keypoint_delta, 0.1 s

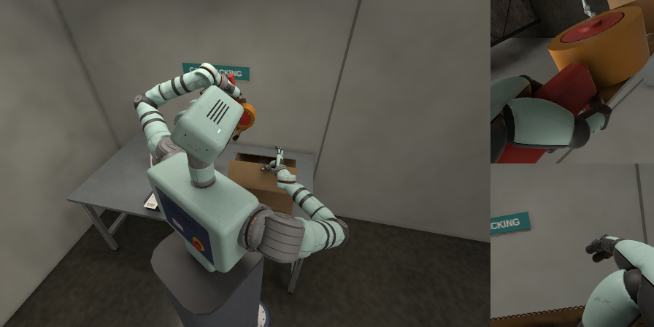R 111 712 894, -63 40 67, 55 -38 74, 81, tips 13 -31 89, 18 110 89, 3 111 91. L -37 429 1012, 20 44 87, -87 -32 37, 0, tips 48 -41 87, 17 -36 74, 5 -28 67. Base. Camera 1157, 0 64 77, 100 0 0

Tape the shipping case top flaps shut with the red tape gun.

R506535530501501503500499502t500500500i500500501m500499500 L500499501500502499500501499t473472474i497498469m501491474 B500500500
